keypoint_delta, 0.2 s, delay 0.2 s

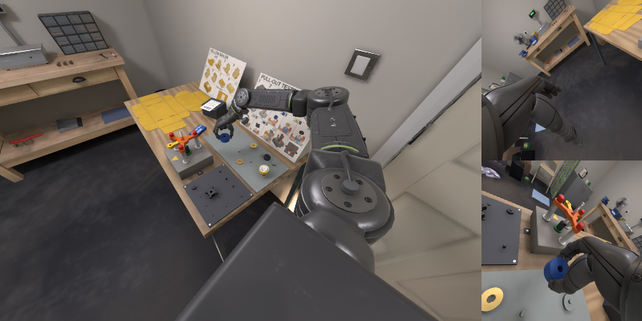R -73 480 568, 0 100 0, -100 0 -1, 37, tips 12 14 104, 20 64 105, 6 64 105, -8 33 48, -18 34 43. L -468 252 71, 0 100 0, 74 0 -67, 81, tips 13 10 103, 18 -89 104, 3 -90 105, -11 -90 102, -24 -88 86. Base. Head -48 49. Camera 594, 0 75 66, 100 0 0

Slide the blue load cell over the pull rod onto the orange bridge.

R408438479486499503515499498t501519496i499490498m500490497r499502499l500502499 L500500500501500499501500500 B500500500 E500500
